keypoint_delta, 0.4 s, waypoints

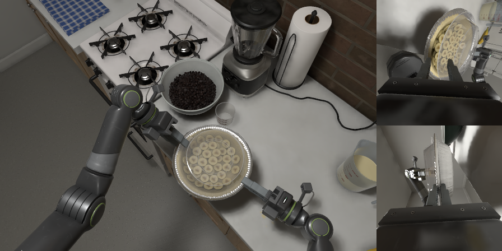R 111 791 215, -80 2 60, 1 100 -1, 7. L -77 755 329, 58 77 -28, 69 -64 -34, 38. Camera 1836, -6 89 45, 100 7 0

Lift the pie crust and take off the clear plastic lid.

R498499502499506498499492499 L497510502510479494524482487
